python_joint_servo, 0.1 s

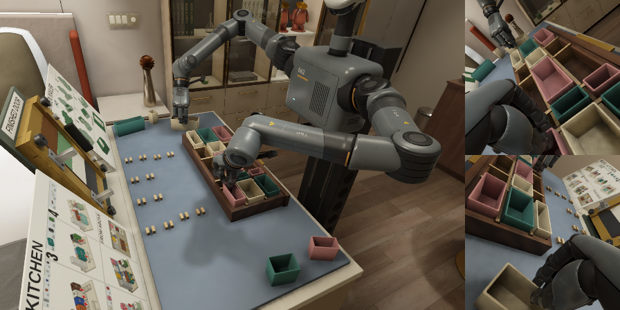R joints 87 101 -104 113 135 -42 -60, 490 -330 68, 0 1 -100, 43 90 1, 0, tips 17 38 124, 24 55 125, 6 54 126, -13 41 67. L joints 61 72 -62 113 113 -59 -46, 503 129 82, -2 0 -100, 3 100 0, 0, tips 17 -40 123, 24 -54 125, 6 -54 124, -14 -43 56. Torso joints 665. Base. Camera 826 705 632, -41 -72 -56, -89 45 7
right.servo_j([1.525, 1.758, -1.807, 1.976, 2.349, -0.732, -1.056])
right.gripper.move(0.000)
right.move_thumb(0.017, 0.038, 0.124)
right.move_index(0.024, 0.055, 0.125)
right.move_middle(0.006, 0.054, 0.126)
right.move_ring(-0.013, 0.041, 0.067)
left.servo_j([1.069, 1.259, -1.078, 1.979, 1.980, -1.030, -0.803])
left.gripper.move(0.000)
left.move_thumb(0.017, -0.040, 0.123)
left.move_index(0.024, -0.054, 0.125)
left.move_middle(0.006, -0.054, 0.124)
left.move_ring(-0.014, -0.043, 0.056)
torso.move(0.665)
base.move(0.000, 0.000, 0.000)

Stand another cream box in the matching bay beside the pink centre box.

right.servo_j([1.522, 1.754, -1.808, 1.972, 2.351, -0.728, -1.060])
right.move_thumb(0.018, 0.046, 0.121)
right.move_index(0.024, 0.052, 0.123)
right.move_middle(0.006, 0.050, 0.123)
right.move_ring(-0.013, 0.041, 0.065)
left.servo_j([1.059, 1.250, -1.092, 1.973, 1.966, -1.014, -0.812])
left.move_thumb(0.019, -0.055, 0.118)
left.move_index(0.023, -0.044, 0.120)
left.move_middle(0.006, -0.049, 0.122)
torso.move(0.666)
